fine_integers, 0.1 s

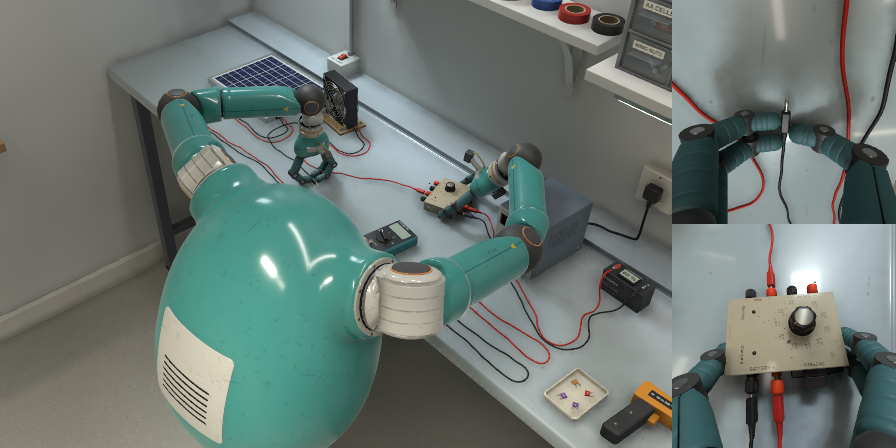R 600 59 20, -9 63 -77, 99 17 3, 103, tips 0 -60 146, 12 60 147, -12 61 146. L 437 380 -1, 1 0 -100, -96 27 -1, 5, tips 0 13 129, 12 -11 130, -12 -8 131. Base. Camera -608 -735 1147, 54 54 -65, 70 -72 -1
59954,5928,2028,-16387,-19642,-6215,10306,0,-5951,14608,1151,6032,14660,-1152,6099,14613,43716,37966,-71,-18902,25016,-33,543,0,1297,12930,1152,-1105,13048,-1151,-807,13075,0,0,0

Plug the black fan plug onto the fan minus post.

59782,5904,1628,-16414,-19507,-5980,8852,0,-1467,14207,1152,1947,14389,-1151,2088,14529,43714,37967,229,-18912,25034,-3,0,0,297,12430,1152,-205,12648,-1151,-208,12675,-7,14,0
